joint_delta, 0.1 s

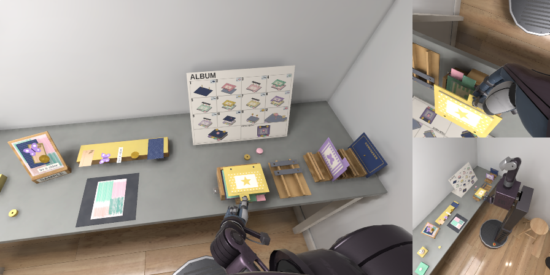R joints -29 9 -25 120 133 71 64, 301 -188 946, 83 -54 -13, -15 0 -99, 0, tips 13 36 104, 19 45 105, 5 44 105, -9 36 47, -18 35 43. Torso joints 864. Base. Camera 119 -19 1575, 57 -14 -81, -24 -97 0

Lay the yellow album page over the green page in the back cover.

R519497505479508497496501t503535476i497481489m498480487r500499499l500500500
